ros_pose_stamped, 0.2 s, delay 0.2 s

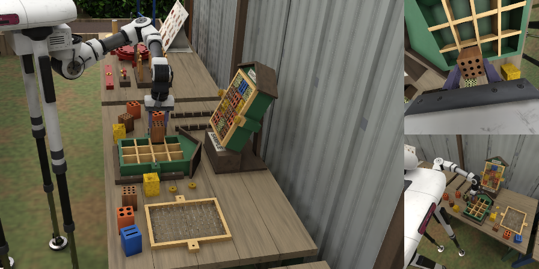R 487 -310 913, -3 5 -100, -94 34 4, 50. Base. Camera -198 -1605 1730, 49 71 -51, 84 -54 6
pose: {position: {x: 0.4867, y: -0.3102, z: 0.9127}, orientation: {x: -0.575, y: 0.818, z: 0.029, w: 0.004}}
gripper: {position: 0.0501}
base: {forward: 0.0000, left: 0.0000, turn_left: 0.000}

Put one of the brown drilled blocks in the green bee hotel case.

pose: {position: {x: 0.4883, y: -0.3149, z: 0.9016}, orientation: {x: -0.574, y: 0.818, z: 0.040, w: 0.005}}
gripper: {position: 0.0415}
base: {forward: 0.0001, left: 0.0000, turn_left: 0.000}
